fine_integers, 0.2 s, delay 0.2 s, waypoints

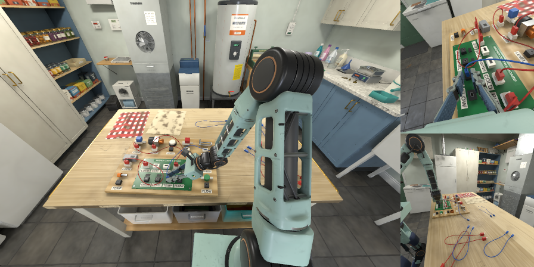R 337 305 69, -1 77 -63, 100 2 1, 21. Base. Camera 3 140 675, 73 5 -68, 6 -100 0
33655,30524,6937,-16680,-17194,-8021,2092,0,0,0

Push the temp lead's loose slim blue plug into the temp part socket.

33811,28106,9613,-16678,-17208,-8015,2087,7,-31,0
